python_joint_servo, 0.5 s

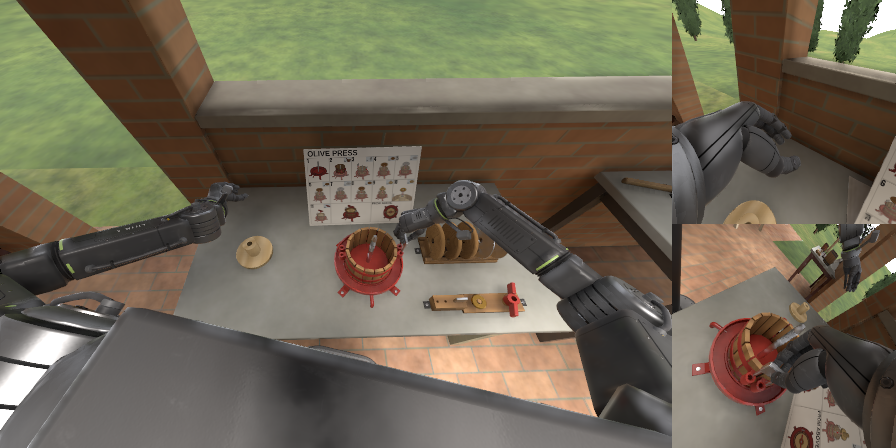R joints 49 38 -63 85 92 -70 -69, 485 -117 207, 2 -1 -100, -21 98 -1, 4, tips 13 30 104, 20 47 106, 6 47 105, -8 36 47, -19 35 42. L joints 2 76 -35 120 -7 -56 153, 497 382 280, 70 -29 -66, -44 -89 -7, 26, tips 13 -20 104, 18 -59 106, 4 -58 105, -10 -59 102, -23 -60 91. Torso joints 877. Base. Camera 123 16 775, 54 11 -83, 20 -98 0
right.servo_j([0.861, 0.662, -1.107, 1.486, 1.609, -1.215, -1.205])
right.gripper.move(0.004)
right.move_thumb(0.013, 0.030, 0.104)
right.move_index(0.020, 0.047, 0.106)
right.move_middle(0.006, 0.047, 0.105)
right.move_ring(-0.008, 0.036, 0.047)
right.move_little(-0.019, 0.035, 0.042)
left.servo_j([0.043, 1.328, -0.603, 2.101, -0.128, -0.972, 2.672])
left.gripper.move(0.026)
left.move_thumb(0.013, -0.020, 0.104)
left.move_index(0.018, -0.059, 0.106)
left.move_middle(0.004, -0.058, 0.105)
left.move_ring(-0.010, -0.059, 0.102)
left.move_little(-0.023, -0.060, 0.091)
torso.move(0.877)
base.move(0.000, 0.000, 0.000)

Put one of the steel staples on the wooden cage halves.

right.servo_j([0.861, 0.633, -1.122, 1.435, 1.602, -1.230, -1.233])
right.gripper.move(0.000)
right.move_thumb(0.015, 0.040, 0.101)
right.move_index(0.019, 0.041, 0.103)
right.move_middle(0.005, 0.043, 0.103)
right.move_little(-0.018, 0.035, 0.042)
